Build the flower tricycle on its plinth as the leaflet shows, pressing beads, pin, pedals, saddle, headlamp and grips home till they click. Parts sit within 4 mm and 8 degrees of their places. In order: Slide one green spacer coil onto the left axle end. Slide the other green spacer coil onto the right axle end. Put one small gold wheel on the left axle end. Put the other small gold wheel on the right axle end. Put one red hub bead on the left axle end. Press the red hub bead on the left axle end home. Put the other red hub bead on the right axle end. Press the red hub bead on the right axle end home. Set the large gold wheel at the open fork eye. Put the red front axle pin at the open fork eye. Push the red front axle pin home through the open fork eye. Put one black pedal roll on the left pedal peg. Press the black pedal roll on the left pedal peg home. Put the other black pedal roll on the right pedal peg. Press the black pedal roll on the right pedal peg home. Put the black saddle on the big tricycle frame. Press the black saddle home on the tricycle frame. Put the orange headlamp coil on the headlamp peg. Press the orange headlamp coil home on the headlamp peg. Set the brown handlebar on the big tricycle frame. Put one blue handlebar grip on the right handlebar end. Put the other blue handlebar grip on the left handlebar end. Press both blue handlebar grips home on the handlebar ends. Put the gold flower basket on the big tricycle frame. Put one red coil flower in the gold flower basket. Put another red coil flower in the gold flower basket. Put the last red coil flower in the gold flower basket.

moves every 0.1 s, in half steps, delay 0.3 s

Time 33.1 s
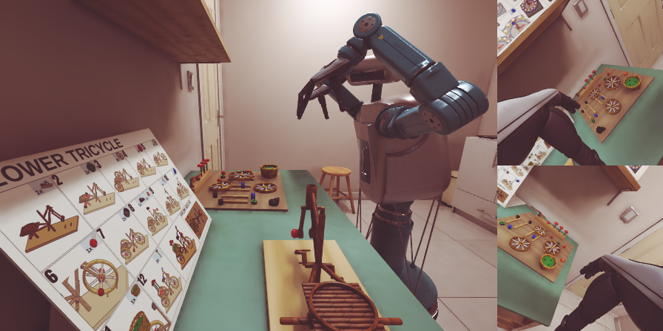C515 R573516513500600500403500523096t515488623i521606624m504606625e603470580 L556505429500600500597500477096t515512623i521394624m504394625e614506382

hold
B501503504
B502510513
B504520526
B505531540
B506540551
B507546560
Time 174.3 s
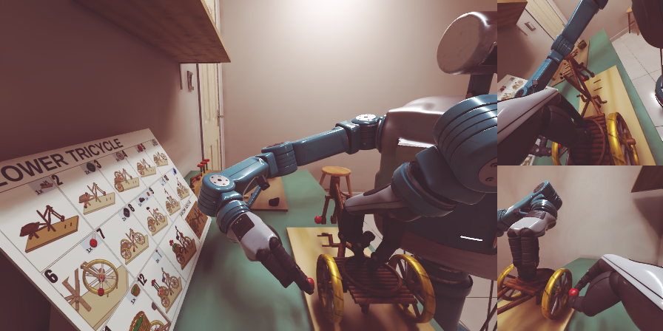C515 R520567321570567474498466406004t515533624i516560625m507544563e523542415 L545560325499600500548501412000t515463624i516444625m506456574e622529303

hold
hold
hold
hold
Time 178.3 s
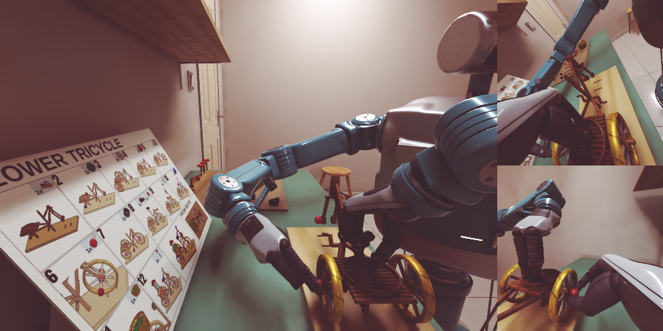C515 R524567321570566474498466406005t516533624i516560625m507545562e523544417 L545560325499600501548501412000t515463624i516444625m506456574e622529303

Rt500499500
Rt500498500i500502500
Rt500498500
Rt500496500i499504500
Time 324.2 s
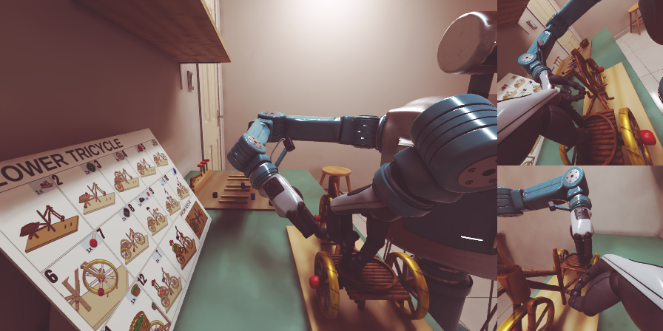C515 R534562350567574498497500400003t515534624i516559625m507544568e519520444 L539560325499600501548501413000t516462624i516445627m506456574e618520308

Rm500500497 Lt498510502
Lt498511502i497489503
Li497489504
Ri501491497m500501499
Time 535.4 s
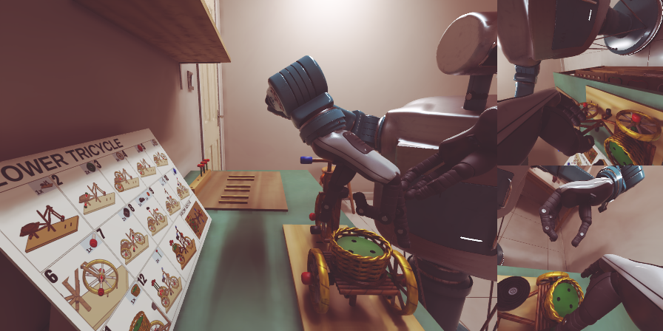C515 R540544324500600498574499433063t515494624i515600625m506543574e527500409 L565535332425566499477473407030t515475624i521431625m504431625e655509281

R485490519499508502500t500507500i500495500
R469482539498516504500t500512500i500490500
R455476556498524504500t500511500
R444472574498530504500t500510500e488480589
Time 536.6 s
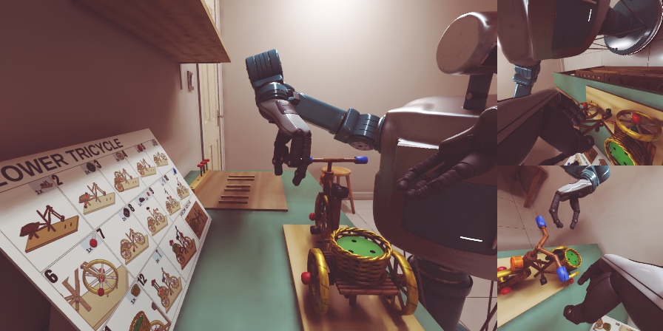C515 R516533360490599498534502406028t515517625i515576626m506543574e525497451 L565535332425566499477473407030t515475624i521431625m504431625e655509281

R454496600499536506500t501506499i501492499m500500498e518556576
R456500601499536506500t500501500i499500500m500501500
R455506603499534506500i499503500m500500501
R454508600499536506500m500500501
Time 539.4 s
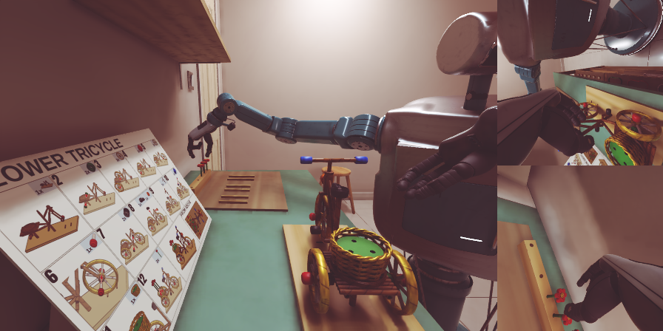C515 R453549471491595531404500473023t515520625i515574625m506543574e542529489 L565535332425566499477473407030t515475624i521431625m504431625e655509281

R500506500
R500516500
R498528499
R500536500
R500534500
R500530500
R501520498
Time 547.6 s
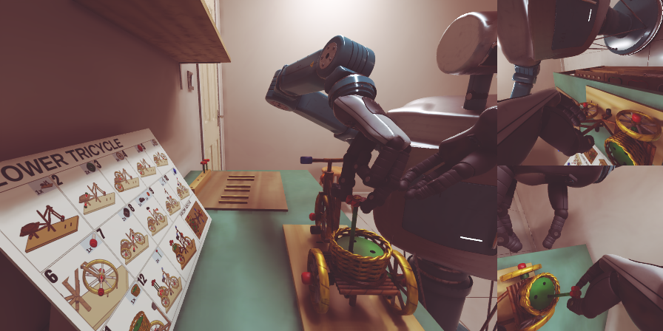C515 R537534322469595488531498405011t515529624i515566625m507545562e527493419 L565535332425566499477473407030t515475624i521431625m504431625e655509281

hold
hold
R500504500
R500512500
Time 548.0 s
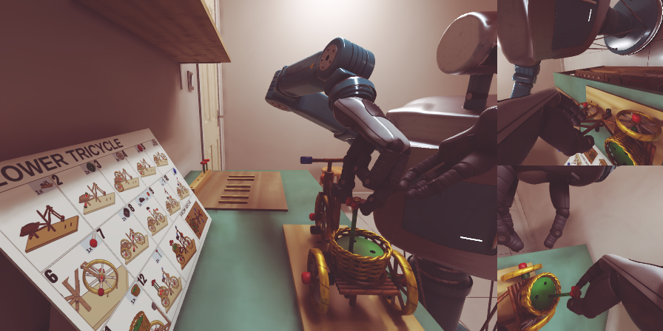C515 R537534322470595488531498405011t515529624i515566625m507545562e527493419 L565535332425566499477473407030t515475624i521431625m504431625e655509281

R500520500
R500522500
R500516500t499508498
R500510500
hold
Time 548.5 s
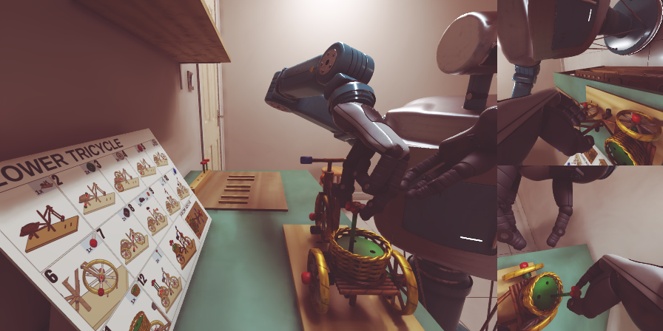C515 R537537322470595488531498405011t515529624i515566625m507545562e526495419 L565535332425566499477473407030t515475624i521431625m504431625e655509281

hold
hold
Rt501504499i501496499
Rt501500500i500499500
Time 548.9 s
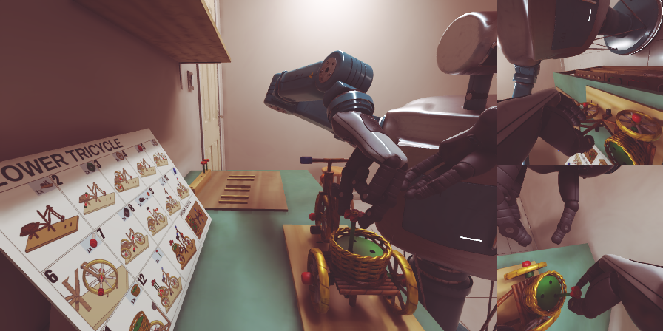C515 R537539322470595488531498405011t514529624i515566625m507545562e526495419 L565535332425566499477473407030t515475624i521431625m504431625e655509281

Rt500499500i500501500
Rt500498500i500502500
Rt500498500i500502500
Rt500497500i500503500
Rt500493500i500506500m500499504
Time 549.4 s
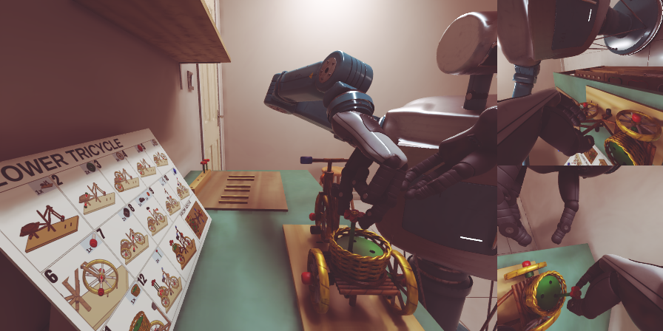C515 R537539322470595488531498405013t514528625i515567625m507545562e526495420 L565535332425566499477473407030t515475624i521431625m504431625e655509281

Rm500498507
Rt501495500m500498508
Rm500500506
Rm500501505
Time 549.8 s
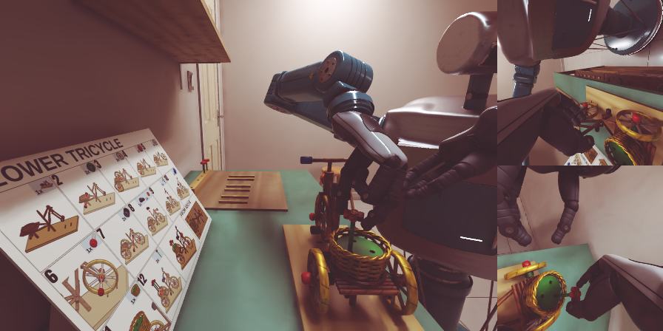C515 R537539322470595488531498405021t514522625i515573625m507543566e526495419 L565535332425566499477473407030t515475624i521431625m504431625e655509281

hold
R502498501
R502492501
R501480503m500500501
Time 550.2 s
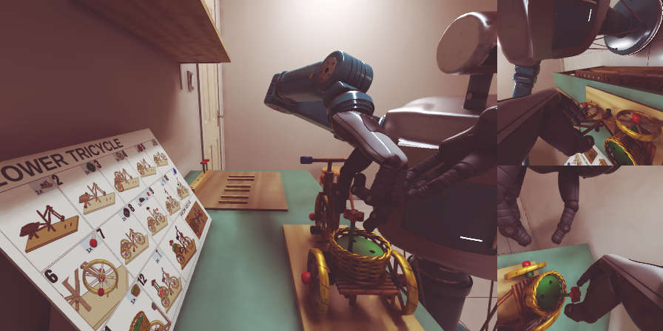C515 R537539322470595488531498405024t515520625i515574625m507543573e526495419 L565535332425566499477473407030t515475624i521431625m504431625e655509281

R499470506500502500500
R493466516500508500500e506480516
R480470530500516500500e505478527
R463480547502524501500e500486544
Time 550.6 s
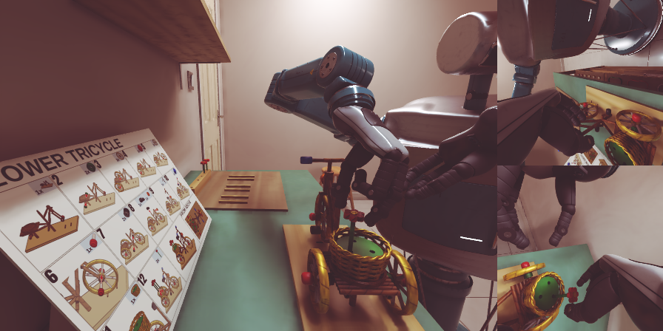C515 R537536322470595488531498405024t515520625i515574625m507543574e526495420 L565535332425566499477473407030t515475624i521431625m504431625e655509281

R448492560501532503500e497492554
R440500569501538503500e497496560
R438500573501540503500
R438500573501540503500
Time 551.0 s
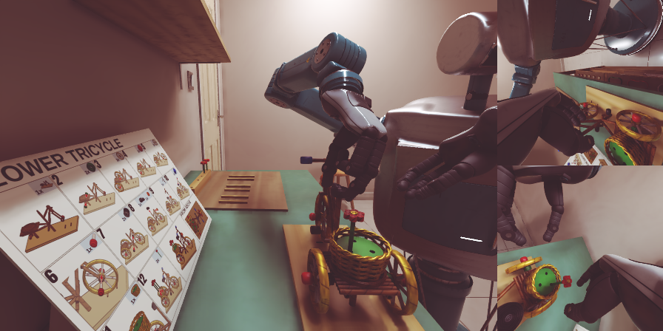C515 R531531330468594493518499402024t515520625i515574625m507543574e527491425 L565535332425566499477473407030t515475624i521431625m504431625e655509281

R439502576500540500500
R439502576500540500500e501510560
R438502577499540502500e504510554
R441502576499540502500e504514550
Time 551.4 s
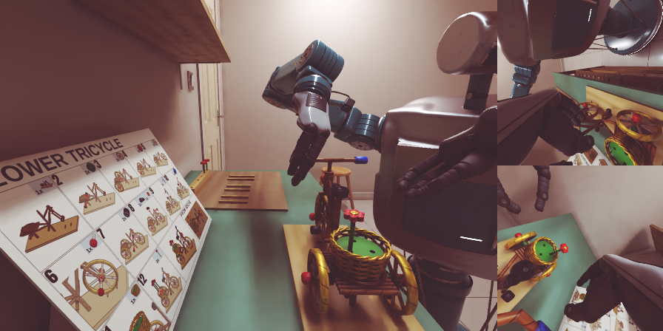C515 R518531346466594502489499401024t515520625i515574625m507543574e526492438 L565535332425566499477473407030t515475624i521431625m504431625e655509281

R441504576499540502500e500526548
R442504579499540502500e498534543
R442504579499540502500
R442502579497540501500
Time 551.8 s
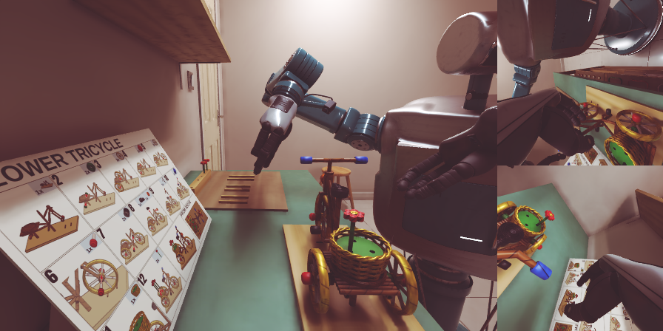C515 R506531362467594511461497408024t515520625i515574625m507543574e526495450 L565535332425566499477473407030t515475624i521431625m504431625e655509281

R445504578498538499500
R445506578498538499500
R446506579500540500500
R446506579500540500500
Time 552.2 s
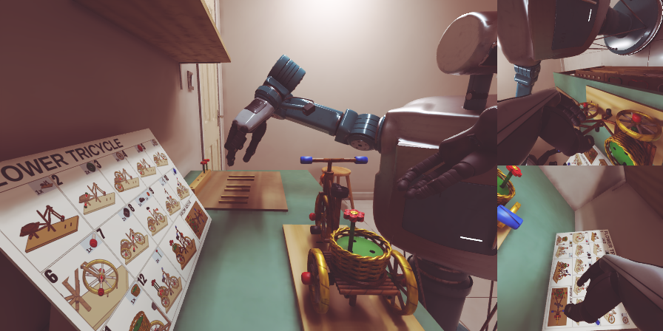C515 R494532380471594518436495423024t515520625i515574625m507543574e526502460 L565535332425566499477473407030t515475624i521431625m504431625e655509281

R449506578498540499500
R451506579498540499500
R453508580501540498500
R453508580501540498500
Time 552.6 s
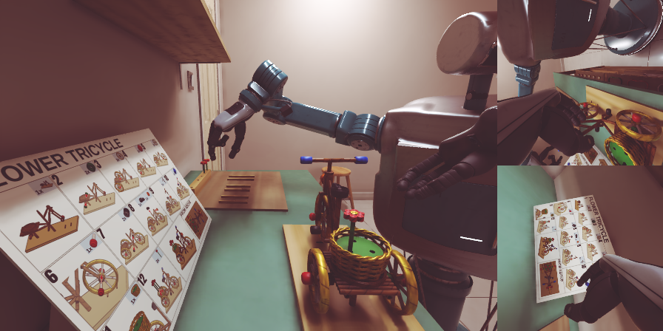C515 R483533397478595524417495444024t515520625i515574625m507543574e528507467 L565535332425566499477473407030t515475624i521431625m504431625e655509281

R455508579501540498500
R459508580501538498500
R461510581501538498500
R462510584501540498500
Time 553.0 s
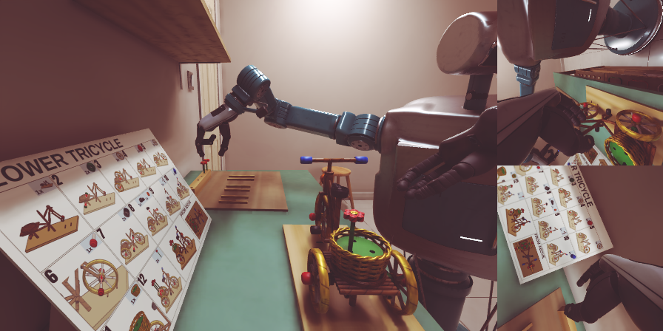C515 R473535414488595528404496471024t515520625i515574625m507543574e529511471 L565535332425566499477473407030t515475624i521431625m504431625e655509281

R464510585501540498500
R468512584503540499500
R470512585503540499500
R472512586503538499500
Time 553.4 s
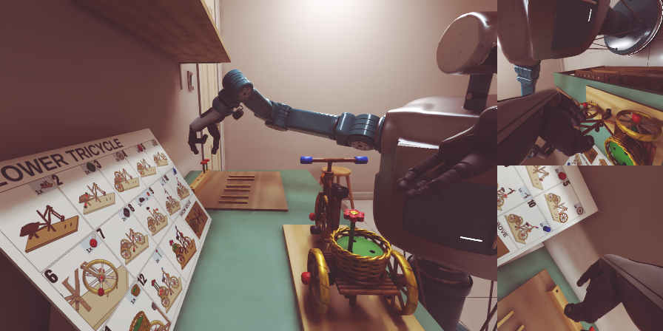C515 R465537431498595530400498500024t515520625i515574625m507543574e530514474 L565535332425566499477473407030t515475624i521431625m504431625e655509281

R475512590503538499500
R476514590503540499500
R478514591503540499500e501496498
R481514590503538499500e500494496
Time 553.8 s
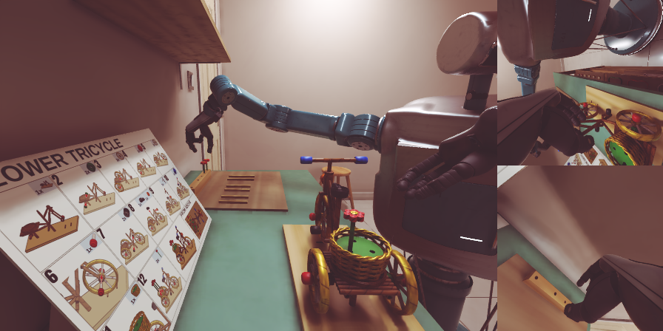C515 R459539450509595530404500528024t515520625i515574625m507543574e530516475 L565535332425566499477473407030t515475624i521431625m504431625e655509281

R483514589503538499500e497494492
R485520581503534499500e495498491
R488524565503528499500
R494526548502520501500
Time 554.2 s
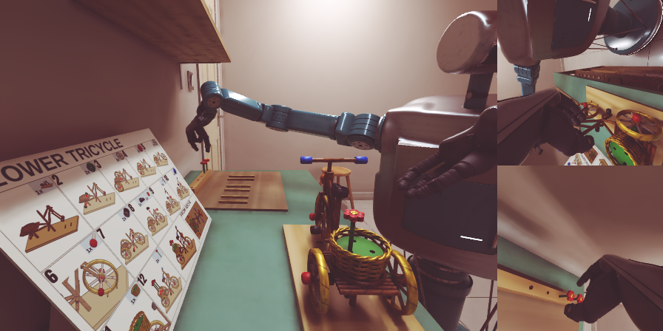C515 R455543471520594527418501558024t515520625i515574625m507543574e530515474 L565535332425566499477473407030t515475624i521431625m504431625e655509281

R495524526502510501500
R498516510
R499506502
hold
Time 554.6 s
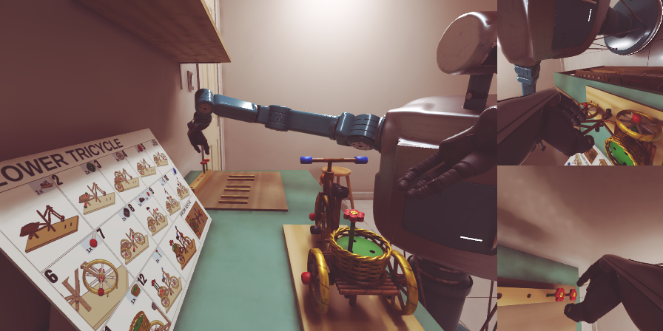C515 R454548482524594524428501570024t515520625i515574625m507543574e529515473 L565535332425566499477473407030t515475624i521431625m504431625e655509281

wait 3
R500508500
R500516500
R500526500500502500500
R501534498
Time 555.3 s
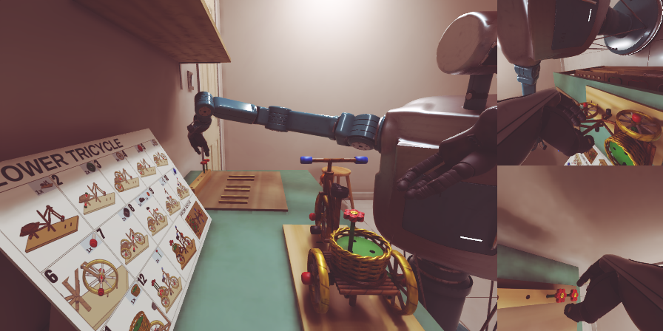C515 R454549482524594525428500569024t515520625i515574625m507543574e529516473 L565535332425566499477473407030t515475624i521431625m504431625e655509281

R501534498
R500530500
R500520500
R500512500
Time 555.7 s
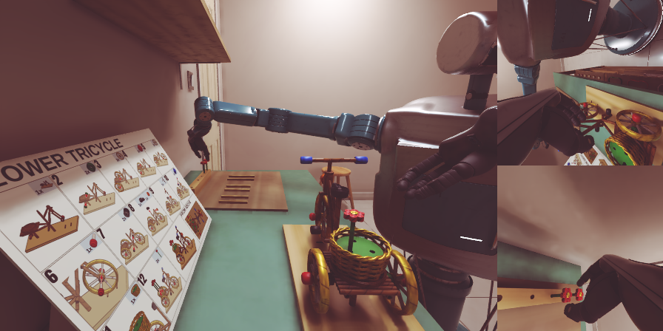C515 R454555482524594525429500570024t515520625i515574625m507543574e529518474 L565535332425566499477473407030t515475624i521431625m504431625e655509281

hold
hold
hold
Rt500506500i500495500
